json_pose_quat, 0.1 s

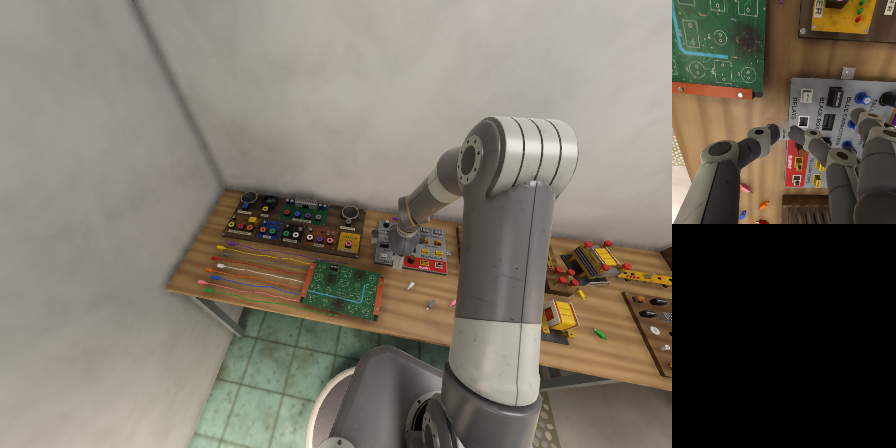R 519 199 100, 3 1 -100, 97 26 3, 8, tips 0 -17 174, 30 95 176, 0 15 177, -30 96 176. Base. Head 26 53. Camera 6 189 929, 53 26 -80, 44 -90 0
{"arm": {"position": [0.519, 0.199, 0.100], "rotation": [0.009, 0.608, 0.794, 0.010], "gripper": 0.008, "thumb": [0.000, -0.017, 0.174], "index": [0.030, 0.095, 0.176], "middle": [0.000, 0.015, 0.177], "ring": [-0.030, 0.096, 0.176]}, "base": [0.000, 0.000, 0.000], "head": [0.457, 0.934]}

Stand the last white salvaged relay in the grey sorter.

{"arm": {"position": [0.559, 0.194, 0.080], "rotation": [0.011, 0.606, 0.795, 0.015], "gripper": 0.000, "thumb": [0.000, 0.007, 0.161], "index": [0.030, 0.096, 0.175], "middle": [0.000, -0.023, 0.155], "ring": [-0.030, 0.095, 0.177]}, "head": [0.454, 0.934]}
